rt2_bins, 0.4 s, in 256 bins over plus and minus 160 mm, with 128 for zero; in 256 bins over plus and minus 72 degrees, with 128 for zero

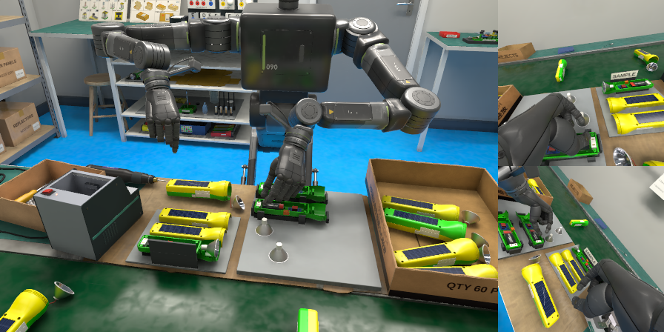R 461 -267 914, 0 1 -100, 90 43 0, 5, tips 15 33 125, 16 61 126, 7 44 74, -10 40 66, -21 39 60. L 533 -28 825, 10 -47 -88, -98 -20 0, 8, tips 16 -30 123, 16 -62 124, 7 -44 73, -10 -40 65, -21 -39 59. Camera 1252 2 1322, -86 -9 -50, -10 99 1

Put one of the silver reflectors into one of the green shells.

0 128 128 128 128 128 128 244 128 128 128 128 128 128 128 128 128 128 128 128 128 128 128 151 131 128 117 126 135 228 128 132 129 127 122 129 128 128 130 128 128 129 128 128 129
